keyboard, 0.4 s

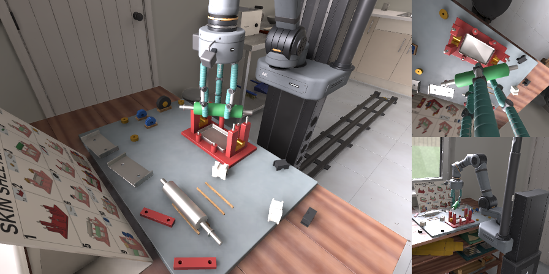R 38 300 527, 0 100 0, 92 0 40, 50. Base. Camera 467, 2 60 80, 100 -3 0

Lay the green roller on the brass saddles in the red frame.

> d3 f8 w34 e30 j1 x10
